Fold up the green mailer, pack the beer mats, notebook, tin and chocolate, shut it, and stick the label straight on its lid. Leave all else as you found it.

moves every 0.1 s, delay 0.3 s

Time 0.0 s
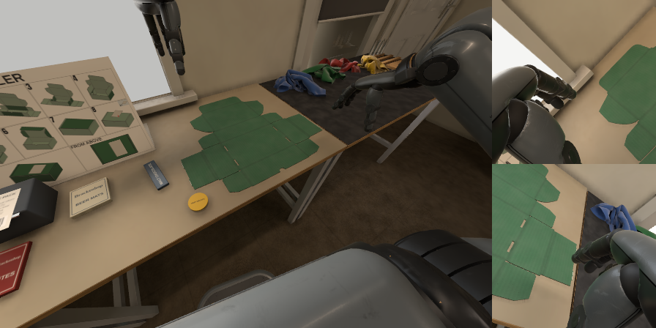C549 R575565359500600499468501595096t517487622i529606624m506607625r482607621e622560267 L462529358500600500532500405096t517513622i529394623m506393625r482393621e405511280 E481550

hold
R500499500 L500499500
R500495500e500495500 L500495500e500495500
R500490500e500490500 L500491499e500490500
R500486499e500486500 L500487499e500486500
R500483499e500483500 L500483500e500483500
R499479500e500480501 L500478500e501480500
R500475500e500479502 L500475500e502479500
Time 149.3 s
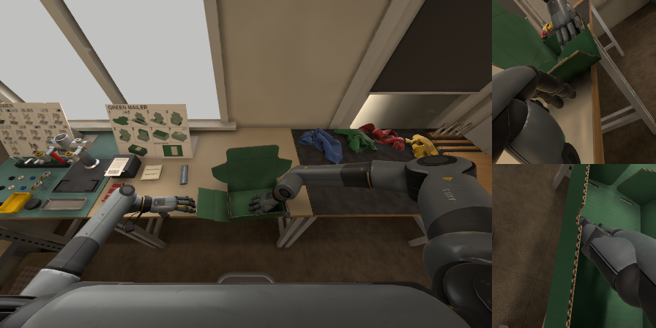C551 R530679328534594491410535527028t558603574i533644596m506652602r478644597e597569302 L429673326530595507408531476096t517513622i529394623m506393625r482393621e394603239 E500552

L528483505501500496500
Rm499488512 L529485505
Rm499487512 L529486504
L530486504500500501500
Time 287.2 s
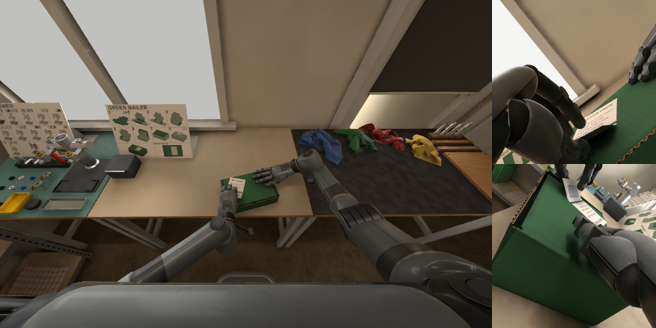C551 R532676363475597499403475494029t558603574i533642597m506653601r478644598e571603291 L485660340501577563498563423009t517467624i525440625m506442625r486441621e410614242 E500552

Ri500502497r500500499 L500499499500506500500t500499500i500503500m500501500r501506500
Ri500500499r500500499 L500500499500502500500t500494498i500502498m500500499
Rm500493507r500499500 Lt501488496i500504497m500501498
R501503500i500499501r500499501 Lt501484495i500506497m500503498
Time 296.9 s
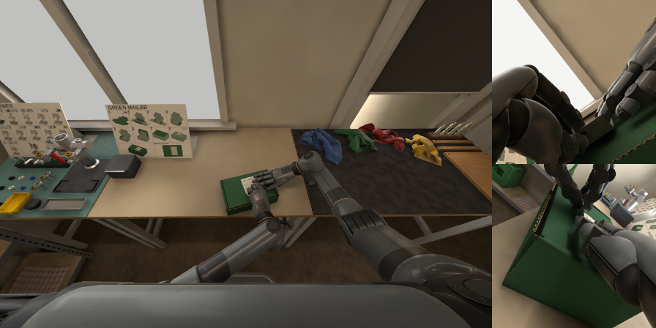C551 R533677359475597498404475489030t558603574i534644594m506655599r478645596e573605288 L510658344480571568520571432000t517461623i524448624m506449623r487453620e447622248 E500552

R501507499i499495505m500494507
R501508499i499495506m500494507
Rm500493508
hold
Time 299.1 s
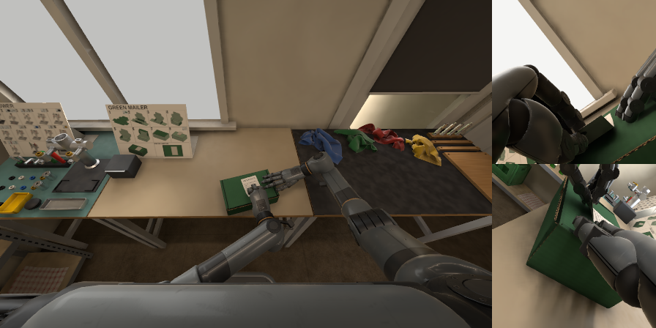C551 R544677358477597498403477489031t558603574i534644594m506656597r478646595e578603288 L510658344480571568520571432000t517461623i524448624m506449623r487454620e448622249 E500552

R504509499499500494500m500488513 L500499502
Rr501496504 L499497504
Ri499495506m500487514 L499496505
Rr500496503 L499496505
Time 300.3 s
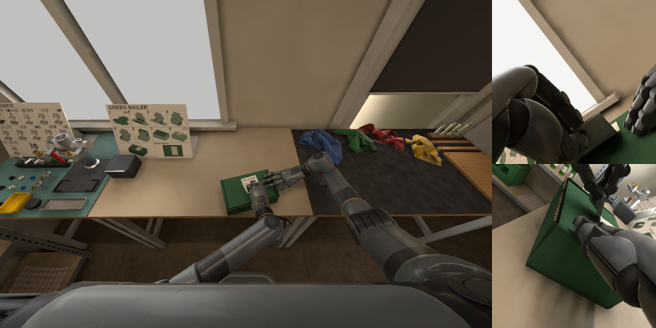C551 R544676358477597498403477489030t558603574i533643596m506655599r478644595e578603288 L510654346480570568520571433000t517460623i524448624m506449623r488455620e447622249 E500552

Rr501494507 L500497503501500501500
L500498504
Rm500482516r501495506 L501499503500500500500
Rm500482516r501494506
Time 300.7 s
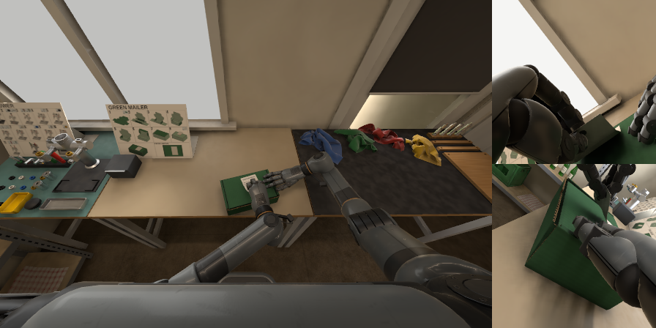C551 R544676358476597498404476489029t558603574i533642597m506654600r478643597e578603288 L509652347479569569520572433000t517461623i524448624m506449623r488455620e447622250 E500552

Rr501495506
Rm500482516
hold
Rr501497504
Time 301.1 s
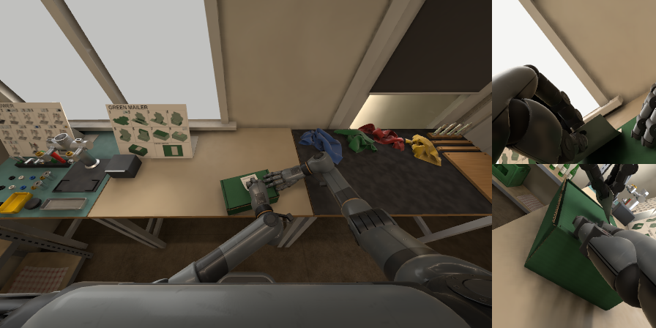C551 R544676358476597498404476489028t558603574i533642597m506653601r478643598e578603288 L509652348479569569520572434000t517461623i524448624m506449623r488455620e447622250 E500552

L502501502
L502502503
Rr500497503 L502502503
hold
hold
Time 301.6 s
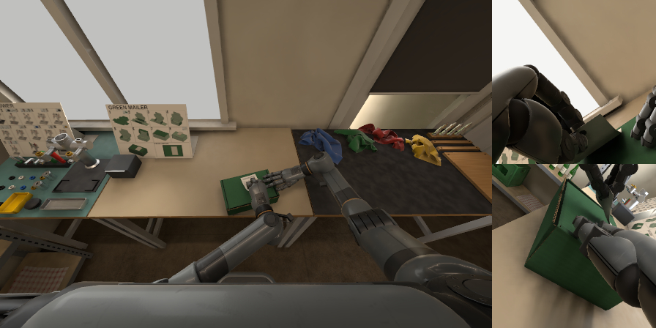C551 R544676358476597498404476489028t558603574i533642597m506653601r478644598e578604288 L510652348479569569520572434000t517461623i524448624m506449623r488455620e447622250 E500552

R504511499m500482517 L500494504503500501500
R504509498 L500487506507500502500
R504509498m500481517 L500483506510500503500
R504509499m500482516r500498502 L500482505512500504500e495499510
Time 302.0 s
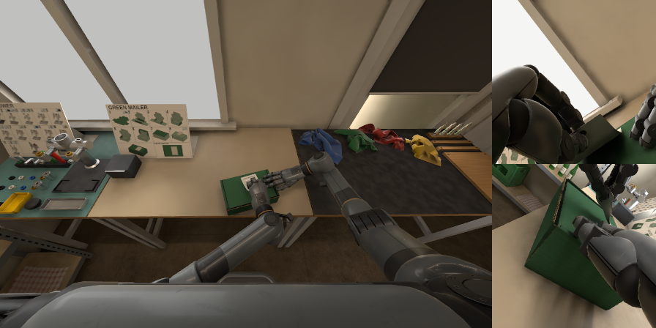C551 R544676358476597498404476489028t558603574i533641598m506653601r478643598e578604288 L509650349479567571519575436000t517461623i524448624m506449623r488455620e447621250 E500552

R505508499i500497504m500483515 L500484504512500504500
R506506501m500483515r500499501 L500489503511500504500
R508502503499500496500i500499502m500483515 L501495502508500503500
R509497505i500498502 L502502500505500501500
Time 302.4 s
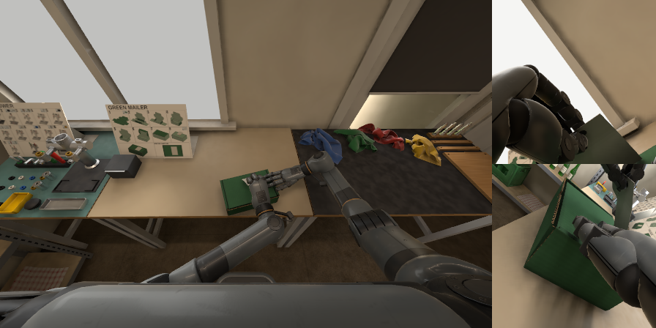C551 R544675358477597498403477489027t558603574i533641599m506652602r478643599e578604287 L509642350476554581515584448000t517461623i524448624m506449623r488455620e446621254 E500552

R509494507499501497500i500501499r500501499 L502504499504500501500
R507492507499501498500i500502497m500486511r500502498 L501504499503500501500
R504495504i500503496 L500502499502500501500
R502499502499500498500i500502497m500493505
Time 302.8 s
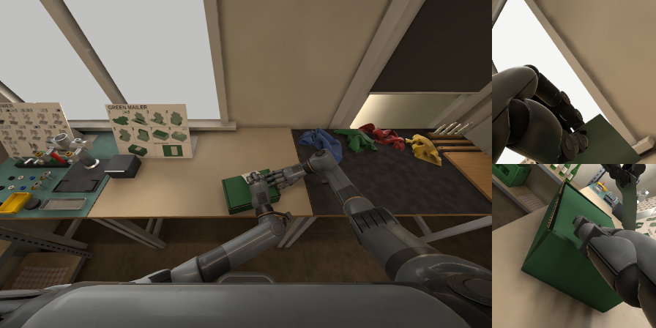C551 R546673360477597497403477489023t558603574i533639601m506645610r478642599e579602288 L509642350475545585513589456000t517461623i524448624m506449623r488455620e445621255 E500552

Ri500502498m500497502
Rm500499500
Rm500501499
Rm500502499
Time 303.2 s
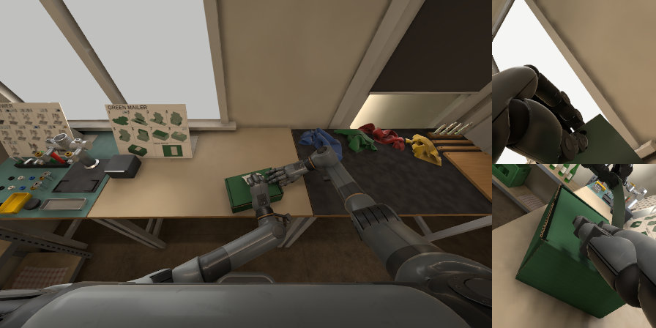C551 R547671361478597496403478489022t558603574i533642597m506639614r478644597e579601289 L509642349474544586512590458000t517461623i524448624m506449623r488455620e446621255 E500552

Rm500502498 L499500500
Rm500503497 L498500499
Rm500504496
Rm500508493
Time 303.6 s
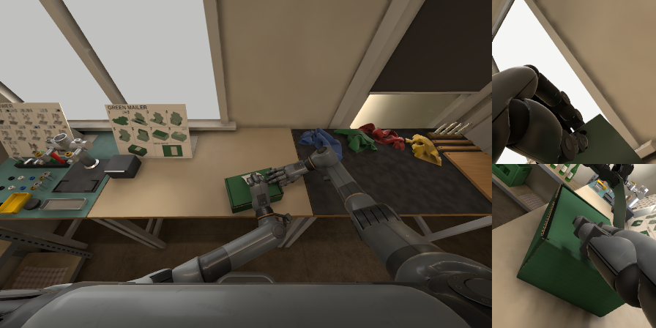C551 R547672360479598496403478489023t558603574i533643596m506642612r478644597e579601289 L509642349474544586512590458000t517461623i524448624m506449623r488455620e446621255 E500552

Rm500507493
Rm500506494
R503498502 L504500501500501500500
R509495508501500501500 L510499503500502500500
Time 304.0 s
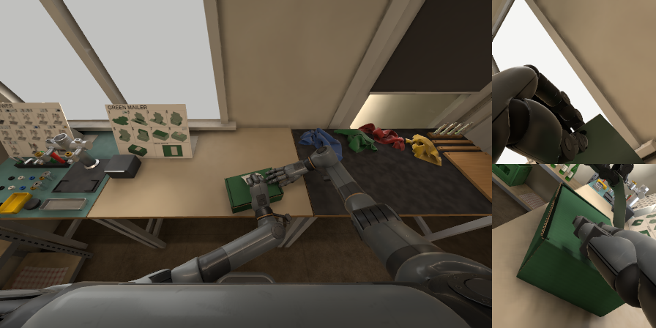C551 R548672360479598496403479489027t558603574i533643596m506650605r478644597e579601289 L508642349474544586512590458000t517461623i524448624m506449623r488455620e445621254 E500552

R512493511502501502500 L514501504500503500500t501489496i500506498m500504498r500499500
R511494510501502501500 L512507503500503500500
R507497506 L508511501
R503498503 L504512498499501499500
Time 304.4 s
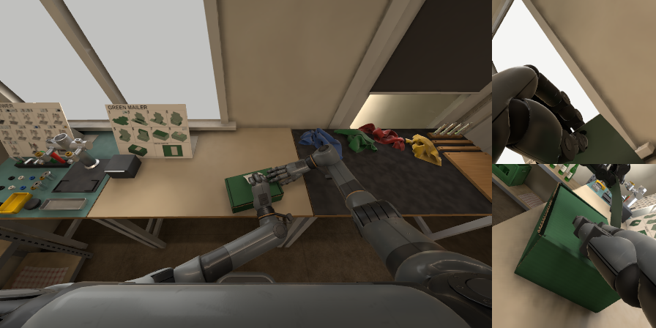C551 R551670363477597498403477489029t558603574i533643596m506653601r478644597e580599292 L512642350476544587511590458000t517460623i524448624m506449623r488455619e448621256 E500552

L502513495498501499500
L502513493498501499500
L502512493496500499500
L502510494494500499500
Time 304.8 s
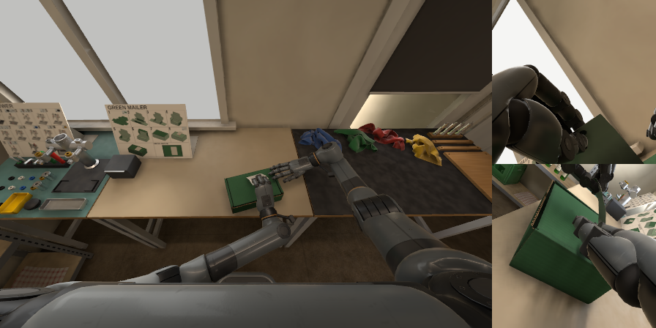C551 R553669365477597498403477491029t558603574i533643596m506653601r478644597e579597293 L515648349479545587511589456000t517460623i524448624m506449623r487454620e450620256 E500552

L501510496493500499500
L500509497492500498500e498500498
L500507498493500498500
R499500500
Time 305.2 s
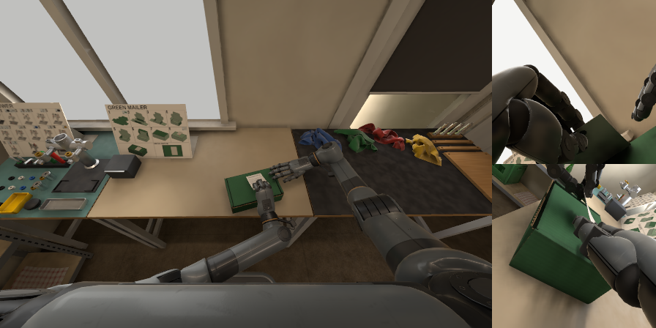C551 R552669365478597498403477491029t558603574i533643596m506653601r478644597e579597293 L515653347479553582512585448000t517460623i524448624m506449623r487454620e451621254 E500552

hold
hold
hold
hold
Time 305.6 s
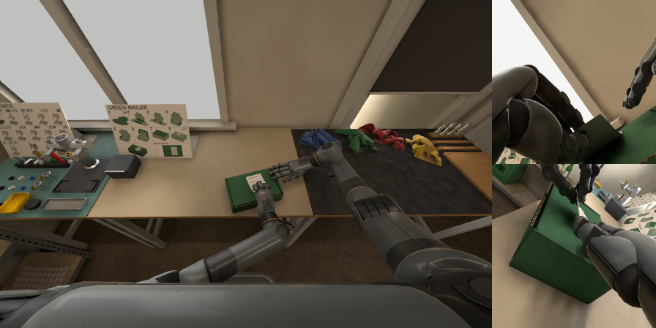C551 R552669365478597498403477491029t558603574i533643596m506653601r478644597e579597293 L516655347480557580513582444000t517460622i524448624m506449623r487454620e450621254 E500552

hold
L500499499
hold
hold
hold
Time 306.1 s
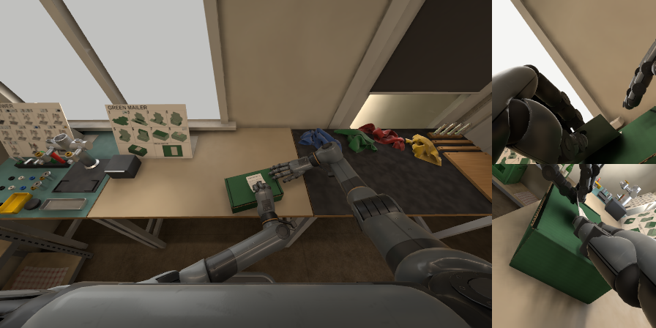C551 R552669365478597498403477491029t558603574i533643596m506653601r478644597e579597293 L516655346480557580513582444000t517460622i524448624m506449623r487454620e450621253 E500552

L498500500500501500500
L497501499499503500500
L498504499495502499500
L499506500491501498500
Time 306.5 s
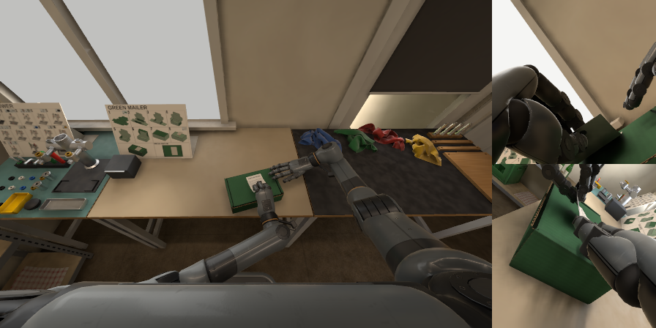C551 R552669365478597498403477491029t558603574i533643596m506653601r478644597e579597293 L516654346480557580513582444000t517460622i524448624m506449623r487454620e449621253 E500552

L500507501489500497500
L500506501490500497500
L500504500494500499500
hold
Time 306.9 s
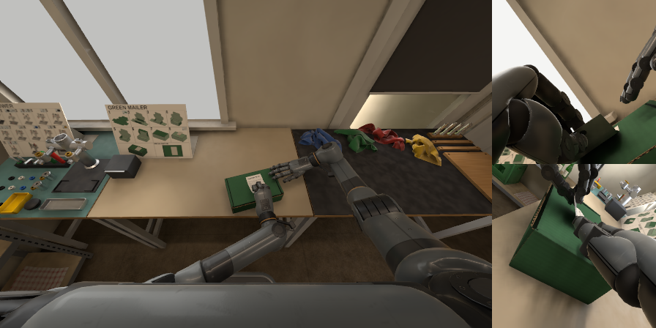C551 R552669365478597498403477491029t558603574i533643596m506653601r478644597e579597294 L515657346484565574513576437000t517460622i524448624m506449623r487454620e448621251 E500552

L500501500499500500500i499508497
hold
hold
L499498503t501492498i500505498m500503499
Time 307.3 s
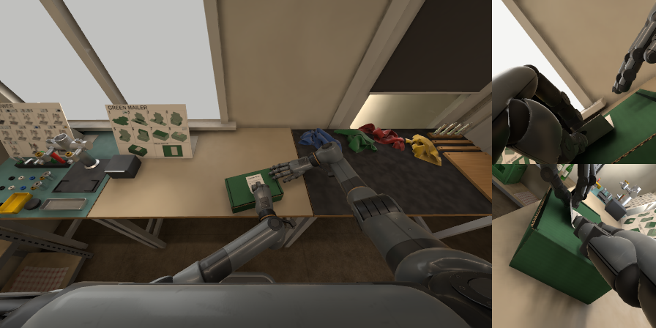C551 R552669365478597498403477491029t558603574i533643596m506653601r478644597e579597294 L515658346485570569515571431000t517460622i524448624m506449623r487453620e448621251 E500552

L498495506t500497499i500502499m500501499
L498494507t500501500i500499500m500499500r500499500
L498494506i500499500m500499500r500498500
L499496504t500502500i500498500m500498500r500497500
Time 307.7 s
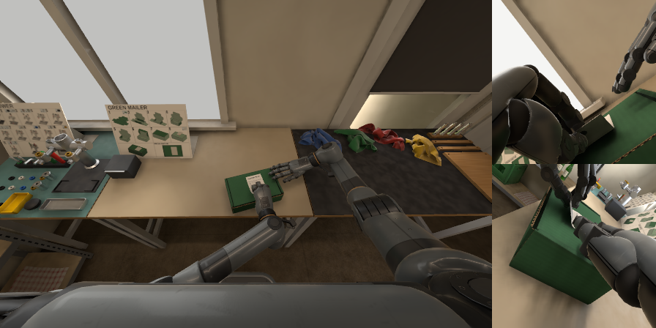C551 R552669365478597498403477491029t558603574i533643596m506653601r478644597e579597294 L515657347485571569515571431000t517461623i524448624m506448623r487453620e448621251 E500552

Lt500502500i500498500m500497500r500497500
Lt500506500i501492500m500493500r499492501
Lt500514500i501487500m500487501r499486501
Lt500522500i502483500m500485501r498483501
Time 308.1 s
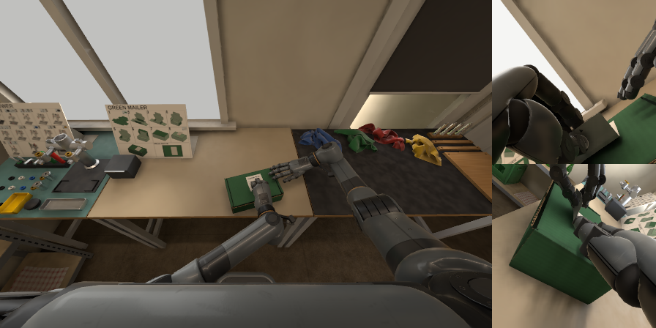C551 R552669365478597498403477491029t558603574i533643596m506653601r478644597e579597293 L514655349485571569515571431000t517463623i524446624m506446624r487451620e448621251 E500552

Lt500528499i502482501m500484501r498482501
Lt500525498i501487500m500486500
Lt500518498r499488500
Lr499492500
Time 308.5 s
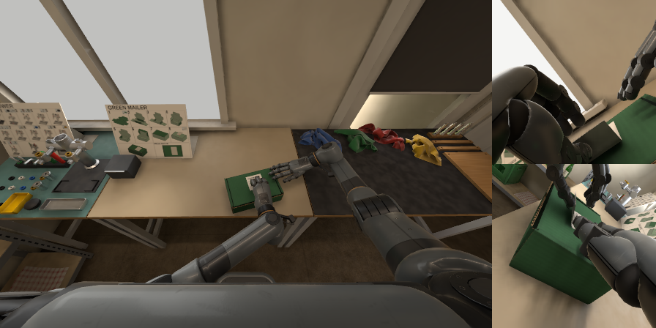C551 R552669365478597498403477491029t558603574i533643596m506653601r478644597e579597293 L514655349485571569515571431032t517480623i526431624m506432624r486435621e448621251 E500552

Lt500504499i500499500
Lt499502500
Lt499500500
Lt499499500
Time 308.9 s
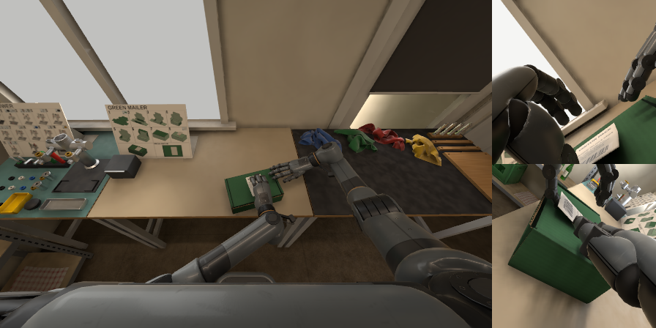C551 R552669365478597498403477491029t558603574i533643596m506653601r478644597e579597293 L514655349485571569515571431059t518496622i527421624m506420624r485421621e448621252 E500552

Lt499498500
Lt499497500
Lt499497501
Lt499496501
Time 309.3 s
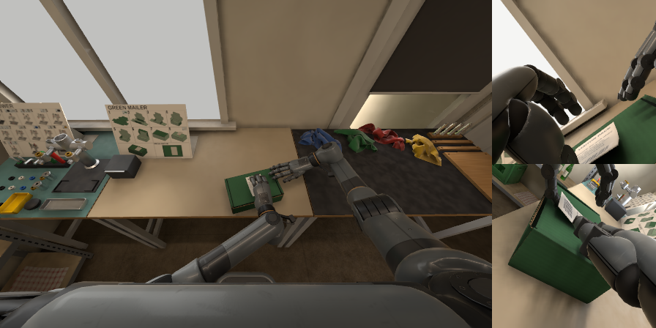C551 R552669365478597498403477491029t558603574i533643596m506653601r478644597e579597294 L514655349485571569515571431057t517494622i527420625m506420624r484420621e448621252 E500552

Lt499496500
Lt499496500
R499500499 Lt500497500
R492504498
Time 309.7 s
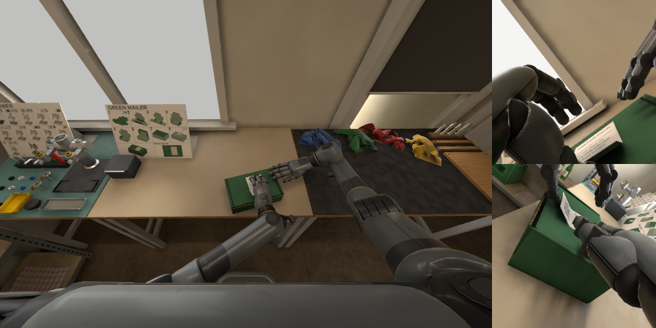C551 R552669365478597498403477491029t558603574i533643596m506653601r478644597e579597293 L514655349485571569515571431052t517489623i527420625m506420624r484420621e448621251 E500552

R485508496500499500500 Lt500499501
R480508495
R479506494500499500500
R480505494
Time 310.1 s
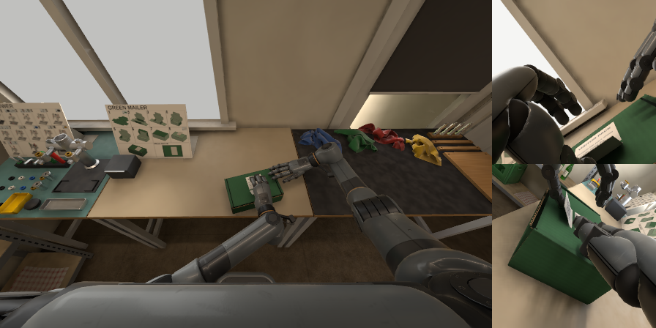C551 R550670365478597498403477490029t558603574i533643596m506653601r478644597e578598293 L514655349485571569515571431050t517487623i527420625m506420624r484420621e448621252 E500552

R482505495
R487507496 Lt500501500
R494508498
R499508500 Lt500502500
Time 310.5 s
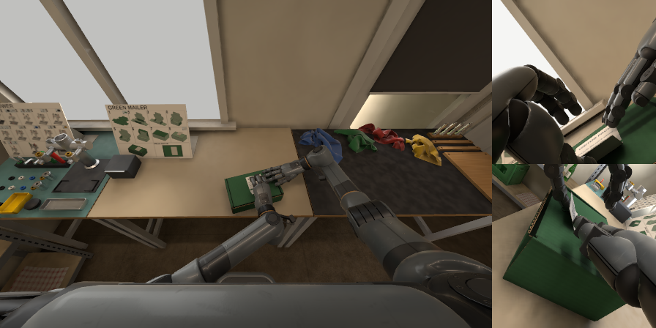C551 R540673362478597497403478489029t558603574i533643596m506653601r478644597e576602290 L514655349485571569515571431049t517486623i527420625m506420624r484420621e448621252 E500552

R500506501
R500507500
R500508500i500500499 Lt500501501
Rm500497504r500499501
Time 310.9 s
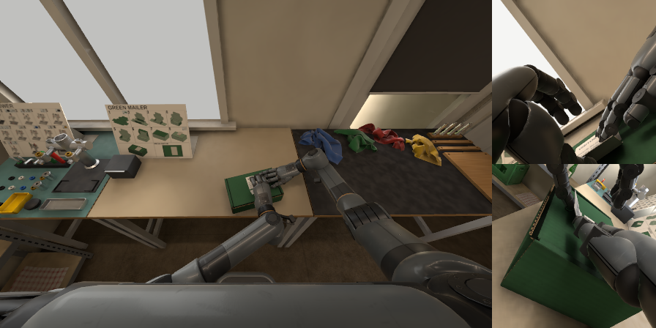C551 R539676361477597498403477489029t558603574i533643596m506654600r478645597e574602291 L514655349485571569515571431050t517487623i527420625m506420624r484420621e448621252 E500552

R500505500i500499501m500496505
Rm500495506
Rr500497503
Ri500498503m500494507
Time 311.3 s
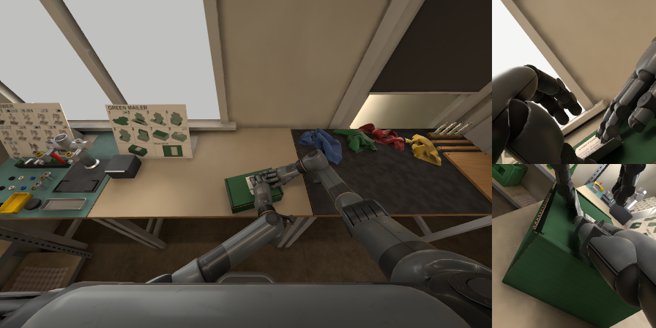C551 R539677362475597498404475489031t558603574i534644594m506656598r478646595e573601292 L514655349485571569515571431052t517489624i527420625m506420624r484420621e448621252 E500552

Ri500497503m500494507r500497504 L500500499t500498499
Ri500497503m500493508 L501500497
Ri500497503r500497504 L501500496
Rm500493508 L502500497
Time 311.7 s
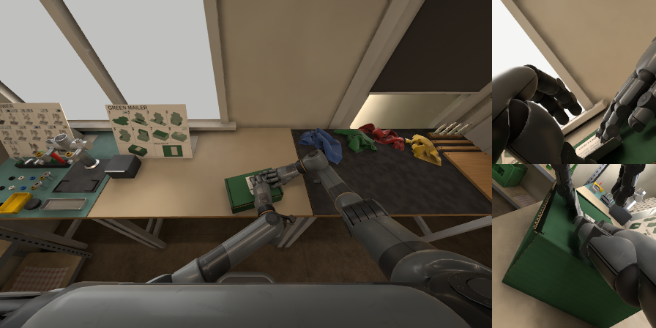C551 R539677362475597498404475489030t558603574i533644595m506655599r478645595e573601292 L514655349485571569515571431051t517488624i527420625m506420624r484420621e448621252 E500552

Ri500497503m500493508 L501500497
Ri500497503m500492508r500498502 L501500496
Ri500497504m500492508 L501500496
Rm500492508r500497502 L502500497
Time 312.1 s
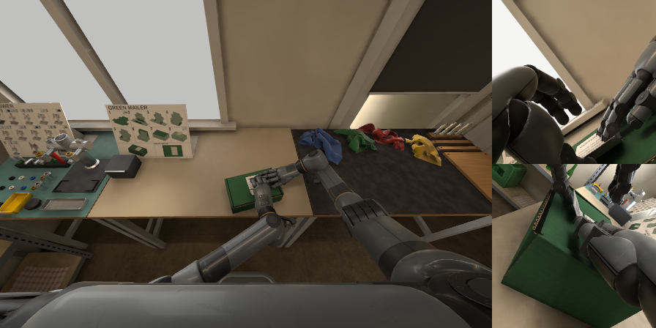C551 R539677362475597498404475489029t558603574i533643596m506654600r478645596e573601292 L515655347485571569515571431050t517487623i527420625m506420624r484420621e448621251 E500552

Rr500497503 L502500497
Ri500498502m500492509 L501500497
L501500498
hold
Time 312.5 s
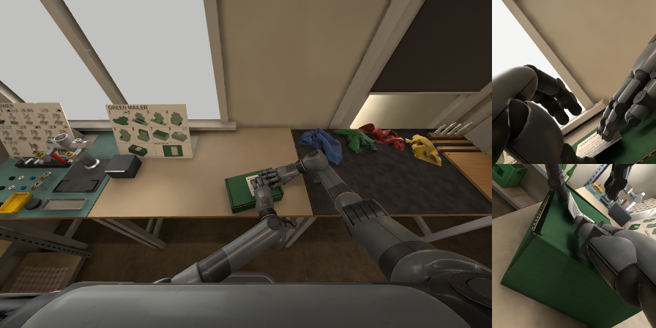C551 R539676362474597498404474489029t558603574i533642597m506653600r478644597e574601293 L516655345485571569515571431050t517487623i527420625m506420624r484420621e448621250 E500552

Ri500499502 L500501501
hold
hold
Ri500496504m500491509
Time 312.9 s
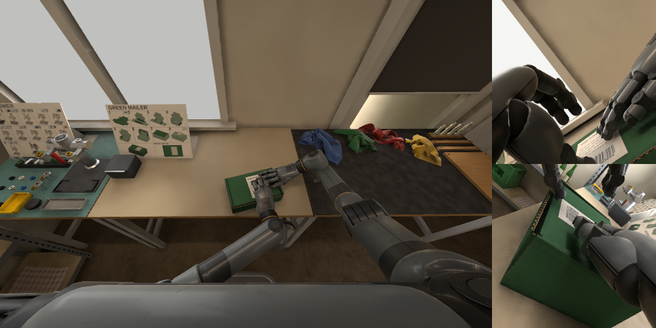C551 R539676362474597498404474489029t558603574i533642597m506653601r478644597e573601293 L516655344485571569515571431050t517487623i527420625m506420624r484420621e448621249 E500552

Ri499495505
Ri500496504 L500501502
Ri500499501
Ri500499500m500492509
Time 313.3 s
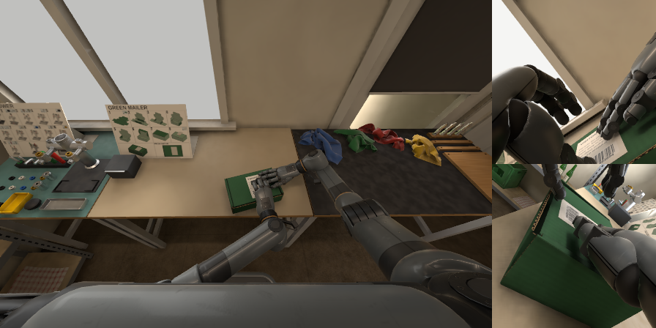C551 R539676362474597498404474489028t558603574i533642598m506653601r478644597e573601293 L516655344485571569515571431050t517487623i527420625m506420624r484420621e448621249 E500552

Ri500500499
Rr500499502
Ri500499501m500492508 L495498501500501500500
Ri500498502m500491509 L485494500500502500500
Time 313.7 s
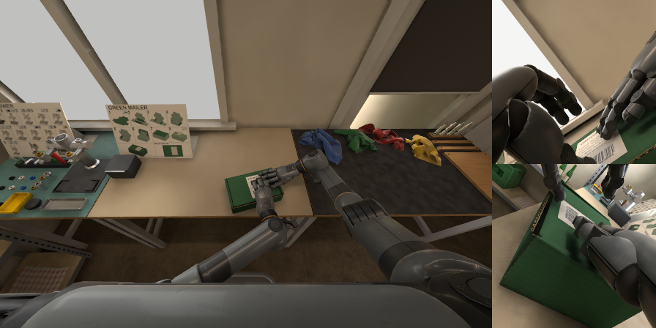C551 R539676362474597498404474489029t558603574i533642597m506653601r478644597e573601292 L516655344485571569515571431050t517487623i527420625m506420624r484420621e448621249 E500552

Rr500499501 L474494499499504499500e469501493
L465497500498505499500e459499492
Ri500498502 L461500502498506500500e458496492
L464502504498506500500e462493493
